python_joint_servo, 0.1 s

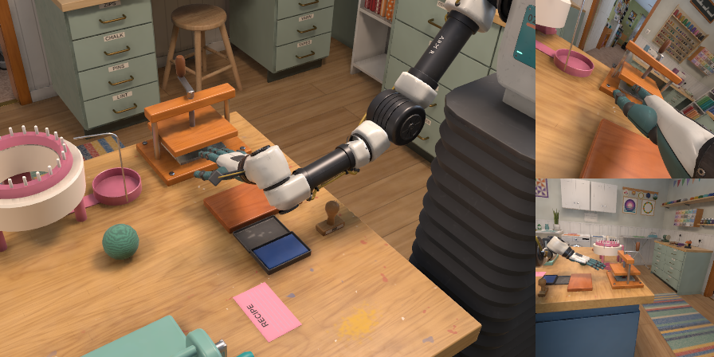R joints 34 -1 47 -52 -86 105, 538 -366 41, 6 -25 -97, -11 -96 24, 50, tips 68 87 87, 34 146 93, 6 157 97, -22 146 96, -49 121 85. Torso joints 462. Camera 1086 591 946, -45 -64 -62, -83 56 2
arm.servo_j([0.590, -0.012, 0.819, -0.907, -1.494, 1.832])
arm.gripper.move(0.050)
arm.move_thumb(0.068, 0.087, 0.087)
arm.move_index(0.034, 0.146, 0.093)
arm.move_middle(0.006, 0.157, 0.097)
arm.move_ring(-0.022, 0.146, 0.096)
arm.move_little(-0.049, 0.121, 0.085)
torso.move(0.462)

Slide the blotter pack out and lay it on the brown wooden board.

arm.servo_j([0.589, -0.009, 0.814, -0.905, -1.489, 1.836])
arm.move_middle(0.006, 0.158, 0.097)
arm.move_ring(-0.023, 0.148, 0.093)
arm.move_little(-0.049, 0.123, 0.082)
